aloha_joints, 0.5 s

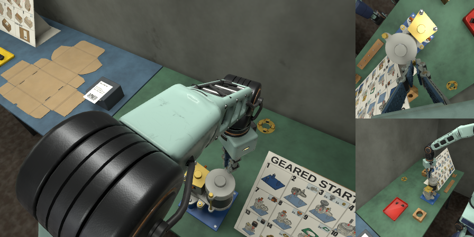R joints 26 22 26 109 -12 52 -144, 478 -31 1071, 0 0 -100, 49 87 0, 9. Torso joints 442. Base. Camera 163 -159 1719, 45 42 -79, 58 -81 -10
[0.447, 0.381, 0.459, 1.898, -0.215, 0.913, -2.514, 0.07, 0.442, 0.000, 0.000, 0.000]

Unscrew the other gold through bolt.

[0.446, 0.379, 0.459, 1.901, -0.213, 0.912, -2.512, 0.18, 0.442, 0.000, 0.000, 0.000]
